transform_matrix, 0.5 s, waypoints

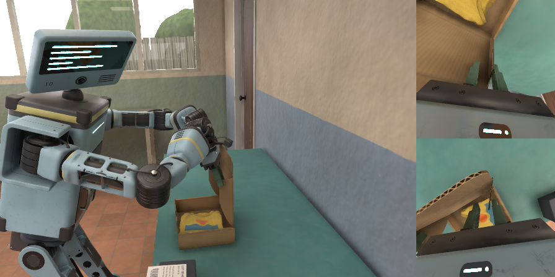R 564 -95 233, 33 -9 -94, -26 -97 0, 27. L 563 103 233, 32 10 -94, -26 97 1, 27. Base. Camera 433 -1147 693, 8 96 -27, 99 -9 -3
right matrix: 0.909 -0.261 0.326 0.564 -0.245 -0.965 -0.091 -0.095 0.339 0.003 -0.941 0.233; gripper: 0.027
left matrix: -0.910 -0.259 0.324 0.563 -0.241 0.966 0.095 0.103 -0.337 0.009 -0.941 0.233; gripper: 0.027
base: 0.000 0.000 0.000

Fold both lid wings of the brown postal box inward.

right matrix: 0.911 -0.244 0.331 0.564 -0.232 -0.970 -0.078 -0.089 0.340 -0.006 -0.940 0.233
left matrix: -0.911 -0.242 0.333 0.563 -0.226 0.970 0.086 0.096 -0.344 0.003 -0.939 0.233; gripper: 0.026
